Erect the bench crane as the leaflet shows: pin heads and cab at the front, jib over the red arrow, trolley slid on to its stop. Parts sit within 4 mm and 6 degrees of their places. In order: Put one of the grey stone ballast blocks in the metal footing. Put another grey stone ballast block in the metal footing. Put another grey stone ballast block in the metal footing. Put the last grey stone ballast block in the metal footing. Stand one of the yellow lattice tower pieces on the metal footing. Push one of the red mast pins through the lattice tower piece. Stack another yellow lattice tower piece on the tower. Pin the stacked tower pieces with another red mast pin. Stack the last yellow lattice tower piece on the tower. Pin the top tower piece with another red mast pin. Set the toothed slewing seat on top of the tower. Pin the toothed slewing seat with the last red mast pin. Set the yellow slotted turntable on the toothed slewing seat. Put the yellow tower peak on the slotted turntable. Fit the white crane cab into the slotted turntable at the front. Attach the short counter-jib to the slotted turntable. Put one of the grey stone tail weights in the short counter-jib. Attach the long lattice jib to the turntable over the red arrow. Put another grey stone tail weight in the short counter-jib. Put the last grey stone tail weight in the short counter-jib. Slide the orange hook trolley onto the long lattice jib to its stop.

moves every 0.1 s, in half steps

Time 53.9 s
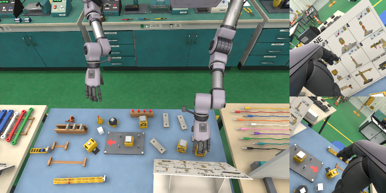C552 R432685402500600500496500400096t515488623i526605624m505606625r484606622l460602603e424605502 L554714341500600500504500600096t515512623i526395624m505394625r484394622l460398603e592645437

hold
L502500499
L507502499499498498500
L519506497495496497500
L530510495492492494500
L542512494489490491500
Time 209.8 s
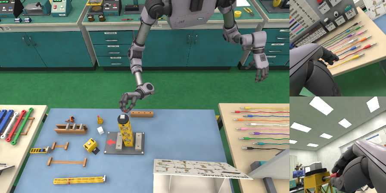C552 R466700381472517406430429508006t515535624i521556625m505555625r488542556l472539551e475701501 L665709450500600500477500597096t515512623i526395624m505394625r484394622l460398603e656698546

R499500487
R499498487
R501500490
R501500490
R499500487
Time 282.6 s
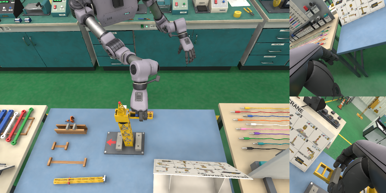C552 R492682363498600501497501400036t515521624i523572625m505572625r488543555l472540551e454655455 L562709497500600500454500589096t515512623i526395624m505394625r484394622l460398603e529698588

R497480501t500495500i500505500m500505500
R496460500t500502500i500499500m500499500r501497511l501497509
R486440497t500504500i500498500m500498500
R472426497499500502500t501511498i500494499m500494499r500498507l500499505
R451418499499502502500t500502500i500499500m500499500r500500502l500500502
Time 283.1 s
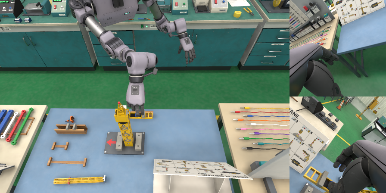C552 R487669363498600501497501400029t515526623i523571625m505570625r489540565l473537559e453652453 L562709497500600500454500589096t515512623i526395624m505394625r484394622l460398603e529698588

R432422500t500501500
R411434500499504502500t500504500i500498500m500498500r500500499l500500499
R397458502t500498500i500501500m500501500r500500501l500501500
R392490503502504501500t500504500i500498500m500498500r500499500
R391518500503506499500t500497501i500500501m500500501r500500501l500500501
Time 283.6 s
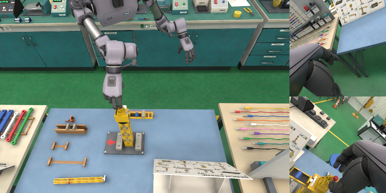C552 R463658363498600500494500400028t515527624i523570625m505570625r489540566l473538559e445657448 L562709497500600500454500589096t515512623i526395624m505394625r484394622l460398603e530698588

R394542498i500499500
R402556497502504501500
R408566498502504501500t500498500
R411570497500506500500
R412576498
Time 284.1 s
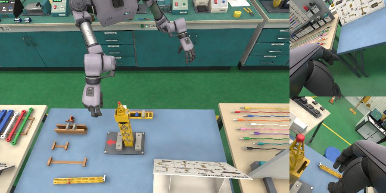C552 R439673363498600501490501401031t515524625i523570625m505570626r489540566l473538559e427673448 L562709497500600500454500589096t515512623i526395624m505394625r484394622l460398603e530698588

R416578500500504500500
R416580500500504500500
R419578499500506500500
R416578500
R415576502500504500500
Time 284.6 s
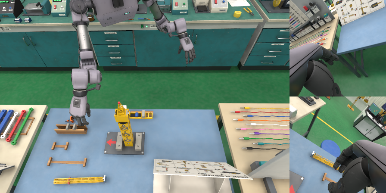C552 R417694363498600501486501401031t515524625i523570625m505570626r489540566l473538559e405686454 L562709497500600500454500589096t515512623i526395624m505394625r484394622l460398603e530698588

R412576503498504499500
R415576502498504499500
R415574502498504499500
R414574504500504500500
R414574504500504500500
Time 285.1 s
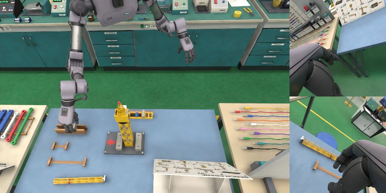C552 R395713364498600501483501401031t515524625i523570625m505570626r489540566l473538559e381691462 L562709497500600500454500589096t515512623i526395624m505394625r484394622l460398603e530698588

R416576505498504499500
R416576505498504499500
R413576506500506500500
R413574506
R415572507498504499500
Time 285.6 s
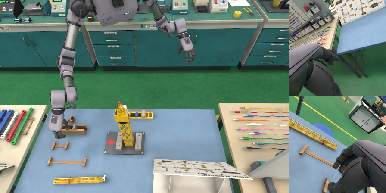C552 R373733366499600501479501402031t515524625i523570625m505570626r489540566l473538559e364689469 L562709497500600500454500589096t515512623i526395624m505394625r484394622l460398603e530698588

R421566508498504499500
R433556507498504499500
R448542504
R464530503498502499500
R483514502
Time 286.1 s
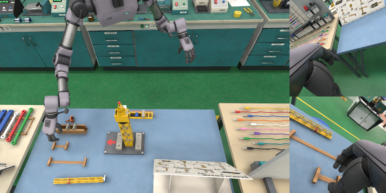C552 R359744367500600500477500403031t515524625i523570625m505570626r489540566l473538559e358688472 L562709497500600500454500589096t515512623i526395624m505394625r484394622l460398603e530698588

hold
hold
hold
B502497503
B508489511
B516476523
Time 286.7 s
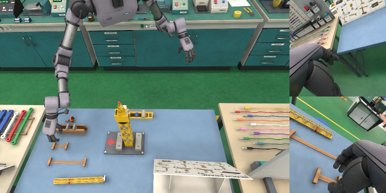C552 R360745365500600500478500403031t515524625i523570625m505570626r489540566l473538559e357688470 L562709498500600500453500588096t515512623i526395624m505394625r484394622l460398603e528698588

B524465534
B531456543
B535451548
B536450549
B535451548
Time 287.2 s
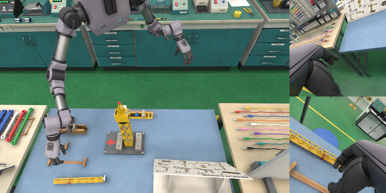C552 R377745330500600500493500400031t515524625i523570625m505570626r489540566l473538559e359688433 L556709491500600500440500580096t515512623i526395624m505394625r484394622l460398603e510698576

B530458542
B524465535
B516477523
B507490510
hold
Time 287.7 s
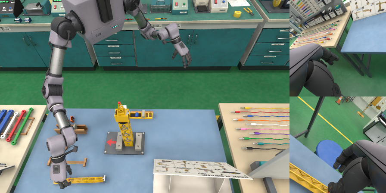C552 R392744306500600500503500400031t515524625i523570625m505570626r489540566l473538559e363688408 L553709485500600499432500573096t515512623i526395624m505394625r484394622l460398603e498698565

hold
hold
hold
hold
hold
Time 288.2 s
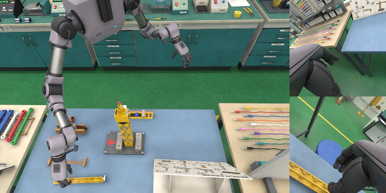C552 R392744307500600500503500400031t515524625i523570625m505570626r489540566l473538559e363688409 L553709486500600500432500573096t515512623i526395624m505394625r484394622l460398603e498698566

R507516501
R514534502
R523554505
R526562508500502500500
R521560507
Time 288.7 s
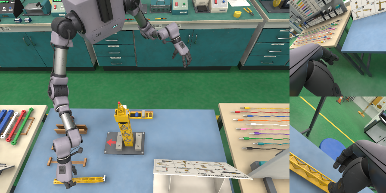C552 R395754308500600500503500400031t515524625i523570625m505570626r489540566l473538559e370691409 L553709486500600500432500573096t515512623i526395624m505394625r484394622l460398603e498699565

R513550504t500502500m500497500
R506540500500500500500t500506500i500496501m500494500
R501532499m500494500
R500518500t500505500i500495500m500494500
Rt500505500i499494500m500494500
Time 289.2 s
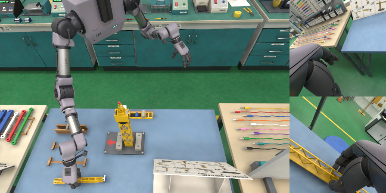C552 R397764308500600500502500400020t515529625i522566626m505563626r489540566l473538559e378693409 L553709486500600500432500573096t515512623i526395624m505394625r484394622l460398603e498699565

Rt500504500i499493500m500494500
Rt500505500i499494500m500494500
Rt500500499i499493500m500499499
Rt501510497i500494498m500494497
Rt503527490i499487495m500487493r500500497l500500498
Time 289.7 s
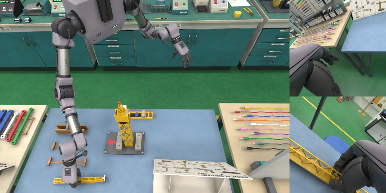C552 R397764308500600500502500400014t515530625i521558626m505559626r489540566l473538559e378693409 L553709486500600500432500573096t515512623i526395624m505394625r484394622l460398603e498698566

R500500500t505541480i498481491m500480490
Rt506544476i498478489m500479488r500500497l500500497
Ri498477489m500478488r500500497
R500496500l500500498
R500482500r500500497l500500498
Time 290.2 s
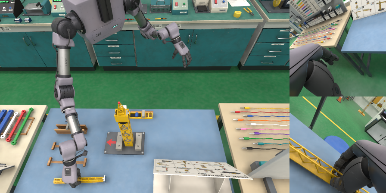C552 R397764308500600500502500400010t514533624i521558626m505559626r489540561l473538556e377693409 L553709486500600500432500573096t515512623i526395624m505394625r484394622l460398603e498698566

R500464500r500500497l500500498
R501444499
R501430499500498500500r500501497l500501498
R504414498500494503500
R511404500500490506500
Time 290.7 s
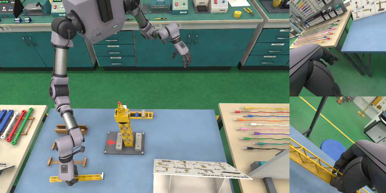C552 R398749309499600500504500400010t514533624i521559626m505559626r488541557l473538553e369691410 L553709486500600500432500573096t515512623i526395624m505394625r484394622l460398603e498698566

R516396501500486506500t507542477r500501499l500501498
R517396502502486507500
R516394504500484508500
R517394502499484507500
R516406504500486506500
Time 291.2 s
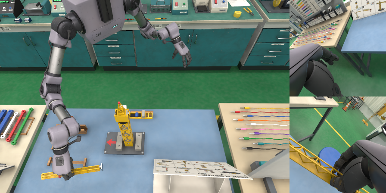C552 R401723309493600498516499401010t514533624i521559626m505559626r488542556l472539551e361684405 L553709486500600500432500573096t515512623i526395624m505394625r484394622l460398603e498698566

R514418502500490506500
R510440501500492503500
R507458501500494503500
R503478503
hold
